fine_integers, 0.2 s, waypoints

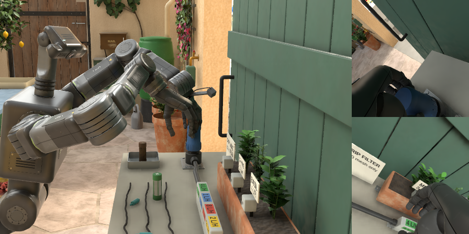R 484 -176 205, 8 -1 -100, 98 -17 8, 39, tips 15 20 125, 21 74 126, 4 74 125, -12 75 122, -27 77 109. L 556 112 122, 0 0 -100, -40 -91 0, 40, tips 18 -20 124, 21 -74 125, 3 -74 126, -13 -68 121, -27 -70 109. Base. Camera 369 -1432 548, 8 97 -23, 100 -8 0
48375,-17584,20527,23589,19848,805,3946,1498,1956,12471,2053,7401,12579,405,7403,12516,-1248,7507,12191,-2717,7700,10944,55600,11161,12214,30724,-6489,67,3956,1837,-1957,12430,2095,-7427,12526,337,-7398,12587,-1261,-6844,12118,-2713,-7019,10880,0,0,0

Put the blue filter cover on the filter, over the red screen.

48372,-17520,20570,23590,19843,810,3978,1498,1959,12474,2050,7407,12577,382,7374,12509,-1245,7513,12188,-2710,7713,10944,55578,11216,12117,28035,-14124,36,2465,1911,-4710,11638,2043,-5717,12128,397,-6449,12367,-1263,-6839,12121,-2703,-7016,10881,-8,13,-1
